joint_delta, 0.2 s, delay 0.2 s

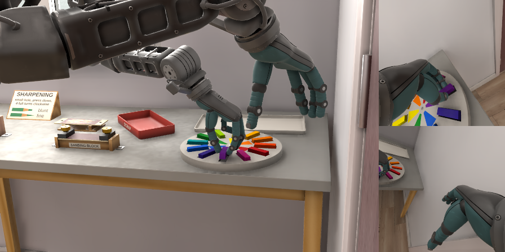R joints -48 31 32 144 49 -65 -9, 300 -353 217, 0 0 -100, 96 29 0, 96, tips 15 -12 123, 21 106 124, 4 106 125, -13 107 122. L joints 4 25 -62 112 -6 -61 39, 323 -15 43, 0 0 -100, -86 51 1, 11, tips 15 -33 124, 24 -60 125, 7 -59 126, -10 -42 59. Torso joints 531. Base. Camera -27 -1016 428, 25 92 -30, 96 -27 -4

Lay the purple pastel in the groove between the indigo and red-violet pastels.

L509506497493518515483489t500494499i499502499m500503498r500500500 B500500500
